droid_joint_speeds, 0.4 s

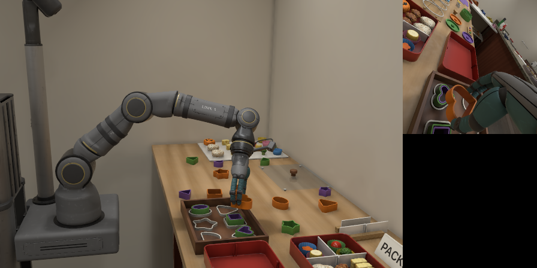R joints 4 39 -14 64 -27 88 108, 505 -202 110, 0 0 -100, -50 -87 0, 49, tips 13 7 105, 18 69 105, 4 69 105. Torso joints 478. Base. Camera 198 -1232 547, 18 95 -24, 98 -19 1

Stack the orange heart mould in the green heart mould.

[0.19, 0.42, -0.05, -0.43, 0.18, 0.15, 0.20, 0.57, 0.000, 0.000, 0.000, 0.000, 0.000, 0.000, 0.000, 0.000, 0.000, 0.000, 0.000, 0.000, 0.000]
